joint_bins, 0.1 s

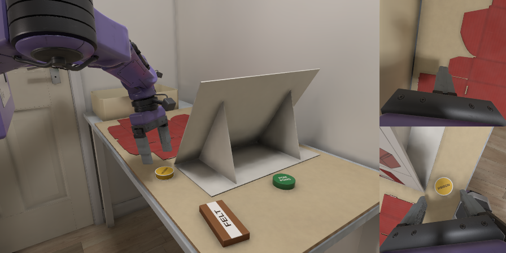R joints 115 55 54 119 58 91 94, 458 -251 830, 10 -18 -98, -86 -51 0, 80. L joints 90 40 81 73 56 85 11, 658 267 827, 25 7 -97, 1 -100 -7, 0. Torso joints 666. Base. Camera 220 -837 1112, 48 82 -31, 86 -51 -2

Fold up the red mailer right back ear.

124 128 126 126 126 124 129 217 128 128 128 128 128 128 128 0 128 128 128 128
